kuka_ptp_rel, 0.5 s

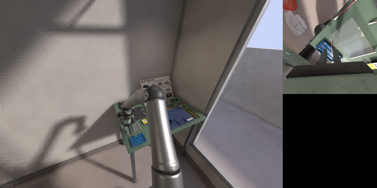R joints 21 45 27 96 -19 71 -38, 493 -17 52, -44 -1 -90, 71 -61 -34, 18. Torso joints 535. Base. Camera 14 113 719, 77 -35 -53, -41 -91 0

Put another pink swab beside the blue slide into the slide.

PTP_REL {A1 -0.05, A2 0.22, A3 0.01, A4 -0.36, A5 -0.02, A6 0.36, A7 -0.24}
GRIP(5.1)
